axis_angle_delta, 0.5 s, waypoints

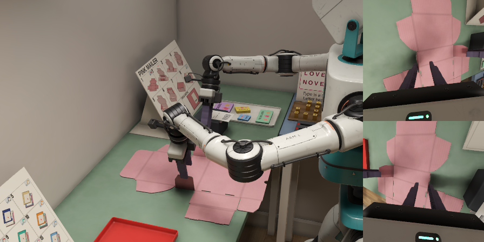R 537 -144 86, 1 41 -91, -1 -91 -41, 35. L 541 94 86, 1 -41 -91, -1 -91 41, 41. Base. Camera 155 1489 969, 25 -86 -44, -96 -27 -1

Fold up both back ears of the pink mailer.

right position: 0.0 5.7 -3.6; rotation: 0.99 0.09 0.12 3.7; gripper: 2.2
left position: -0.1 -5.7 -3.6; rotation: -0.98 0.10 -0.16 3.6; gripper: 2.2
base: 0.0 0.0 0.0
